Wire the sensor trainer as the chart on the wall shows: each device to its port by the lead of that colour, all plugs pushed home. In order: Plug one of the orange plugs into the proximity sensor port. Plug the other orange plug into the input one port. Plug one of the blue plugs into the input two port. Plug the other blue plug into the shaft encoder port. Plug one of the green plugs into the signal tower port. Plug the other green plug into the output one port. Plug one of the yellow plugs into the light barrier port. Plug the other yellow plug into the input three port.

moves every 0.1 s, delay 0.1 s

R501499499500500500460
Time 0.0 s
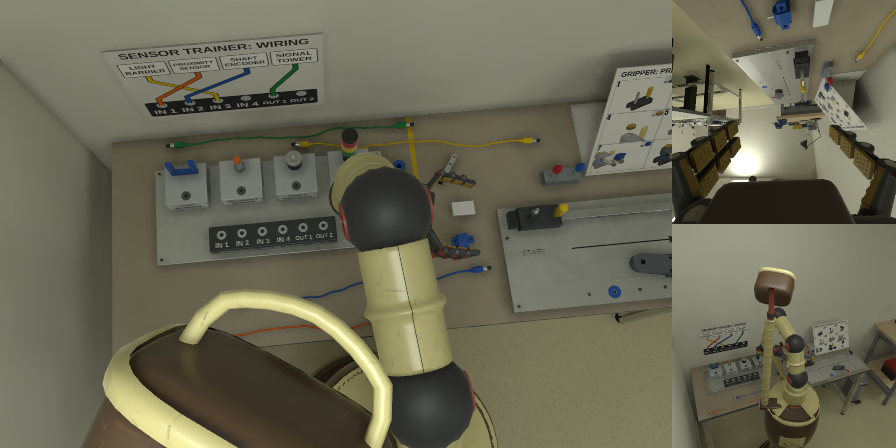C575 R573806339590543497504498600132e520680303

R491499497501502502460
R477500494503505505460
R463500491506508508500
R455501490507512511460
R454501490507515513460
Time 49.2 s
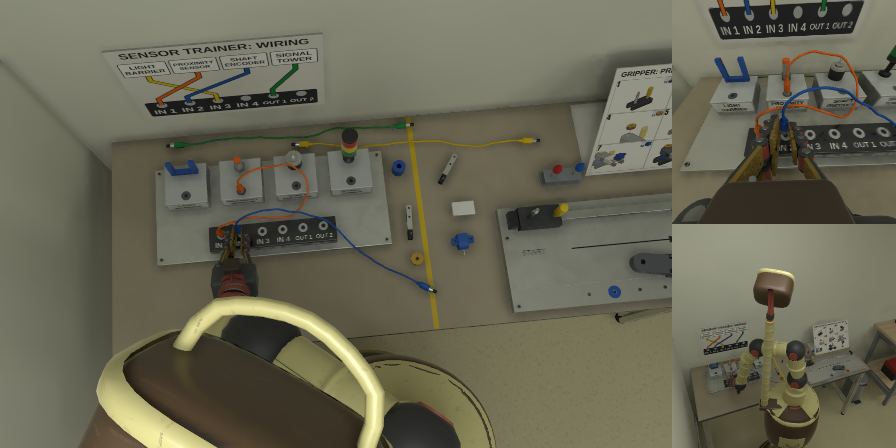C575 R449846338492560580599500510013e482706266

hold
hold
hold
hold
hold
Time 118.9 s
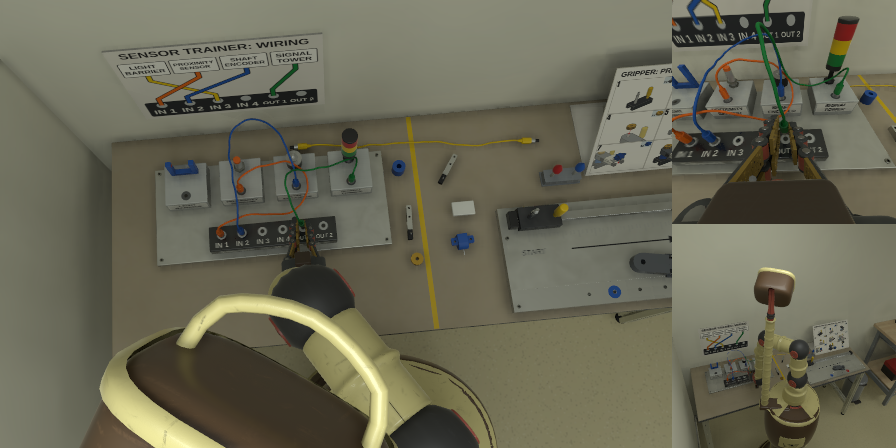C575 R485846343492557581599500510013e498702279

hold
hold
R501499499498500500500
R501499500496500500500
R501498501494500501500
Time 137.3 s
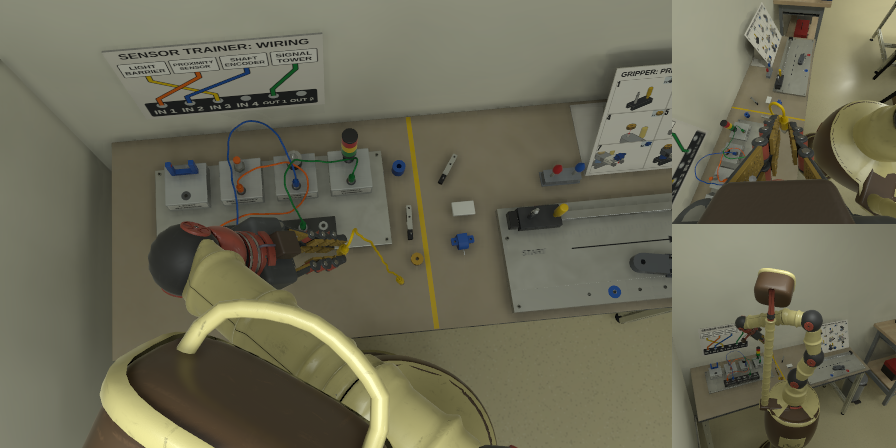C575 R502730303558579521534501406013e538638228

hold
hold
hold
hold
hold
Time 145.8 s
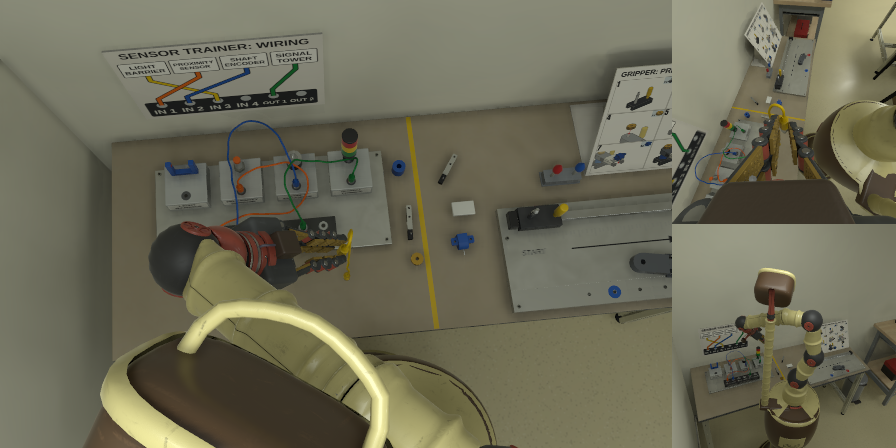C575 R502730303558579521534501406013e538638228

hold
hold
hold
hold
hold
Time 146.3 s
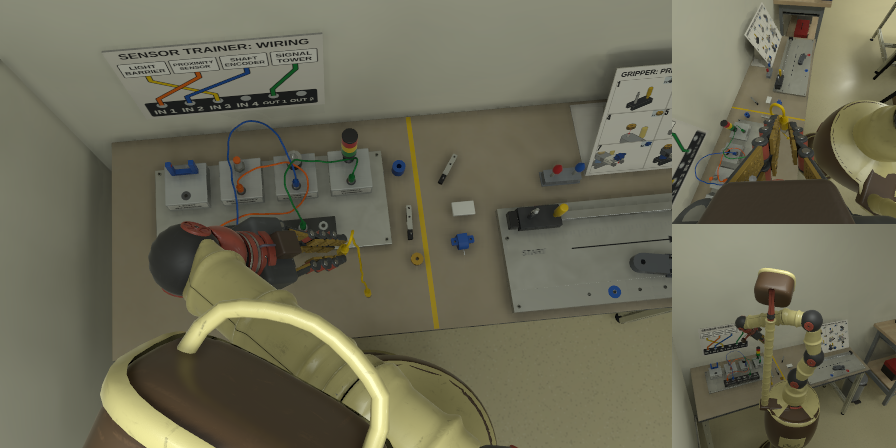C575 R502730303558579521534501406013e538638228

hold
hold
hold
hold
R496509494
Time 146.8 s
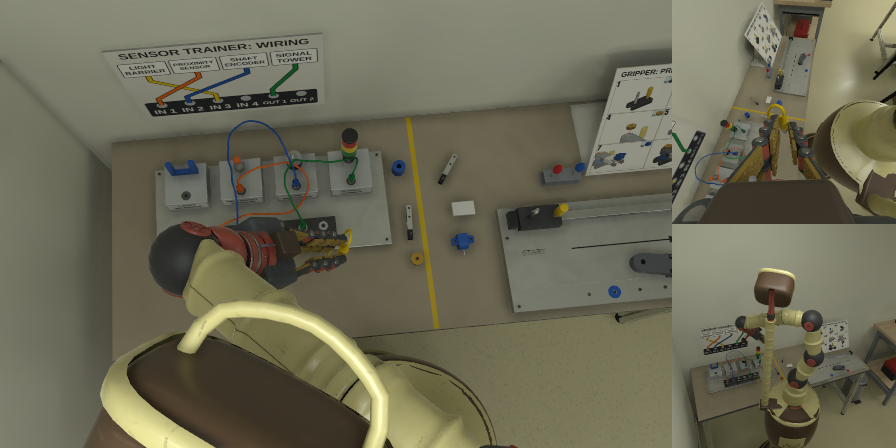C575 R502730303558579521534501406013e538638228

R491522489
R485535486
R479541486
R472543488
R466542491
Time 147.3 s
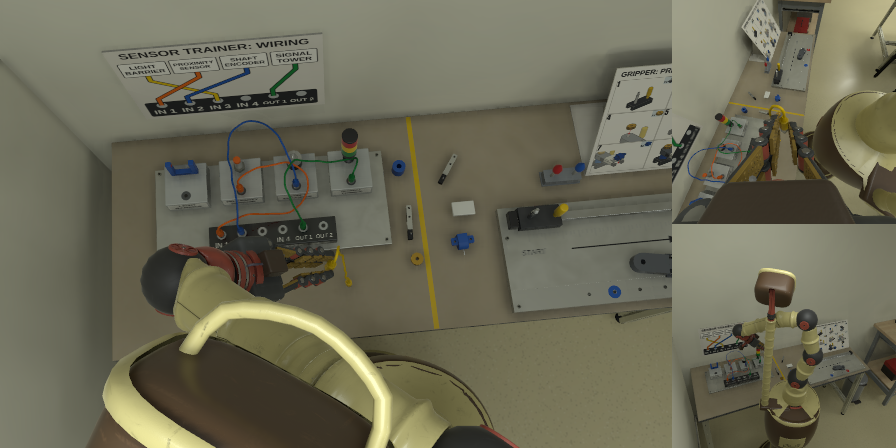C575 R496743299558578521534501406013e532639233

R462539495
R459536498
R457534500
R456533502
R455532503500499502500
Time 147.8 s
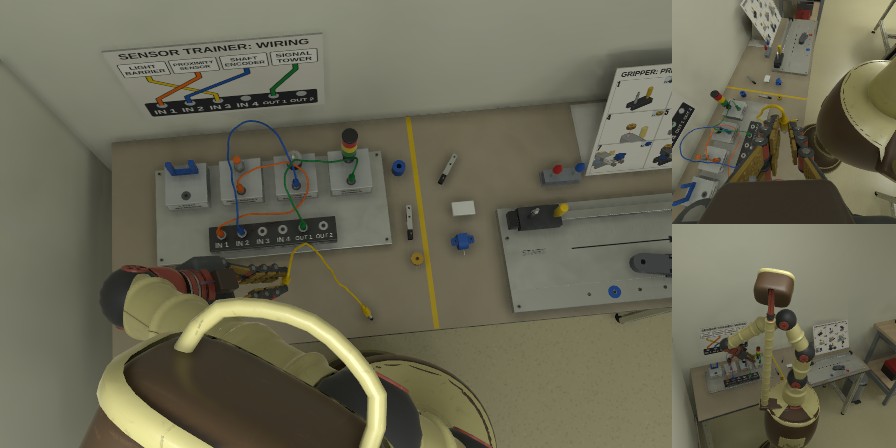C575 R476763297559578521533500406013e509645244

R455532504
R456531508
R457530513500499501500
R458529520501495500500
R461527526502490500500
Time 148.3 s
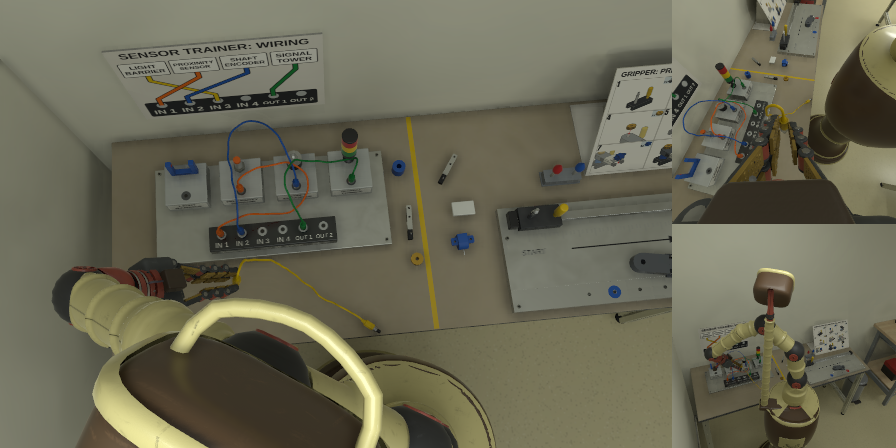C575 R453779301558578521534500406013e485657254

R466522531503485500500
R471517533503482500500
R475514533503480499500
R477512533504479499500
R479512532504479498500
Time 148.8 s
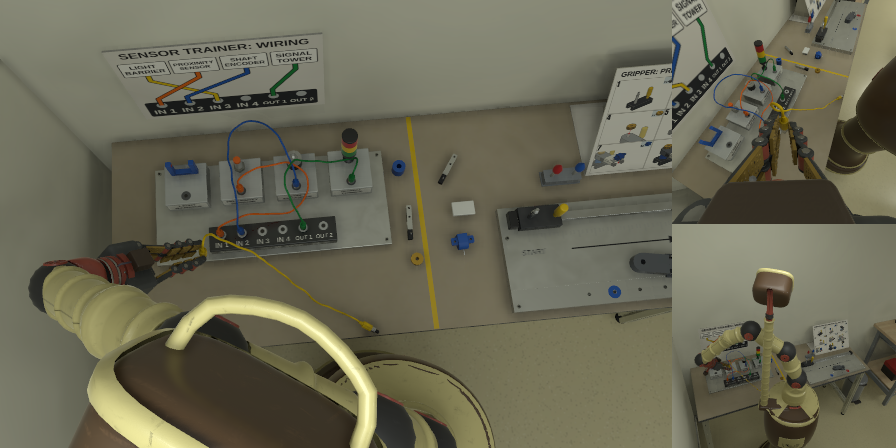C575 R435791316553576537556502417013e470668259

R480511531504480498500
R481512530503480498500
R482513529503480499500
R483514529503479499500
R484515528504479499500
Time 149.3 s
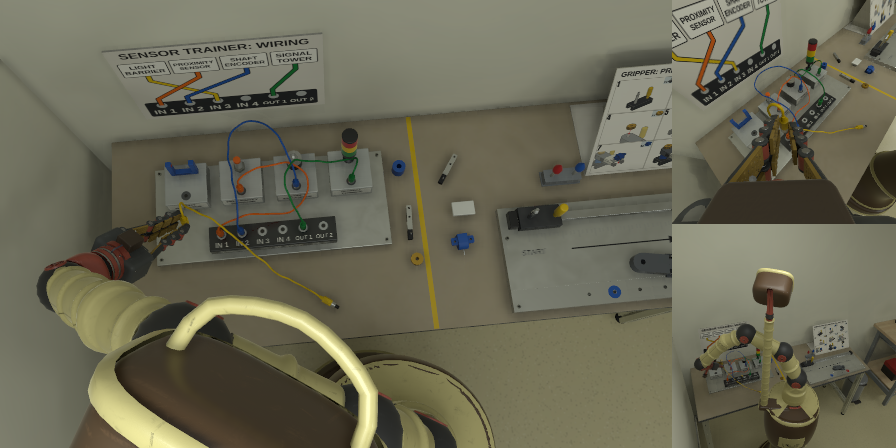C575 R425799332540572557580503441013e465675262

R485518528504479498500
R487522528504480498500
R488526528503480498500
R491531526503480498500
R494537525503480499500
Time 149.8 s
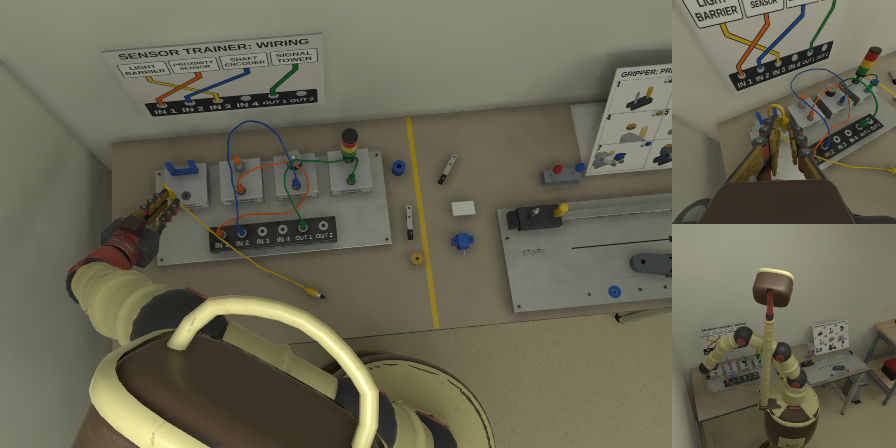C575 R417811347520567571596501471013e462683268

R496543523503481499500
R499546520502487500500
R500544516501493500500
R501536510
R501527505
